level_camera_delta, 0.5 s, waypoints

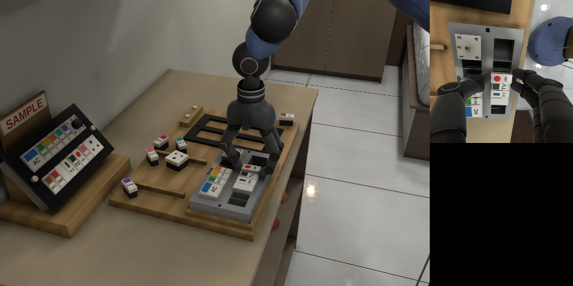R 81 608 858, 4 100 -2, 94 -4 -33, 41, tips 0 -33 177, 15 31 178, -15 31 178. Base. Camera 697, -1 54 84, 100 1 0

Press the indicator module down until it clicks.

R526482492502500502506t500497500i500504500m500503500 B500500500
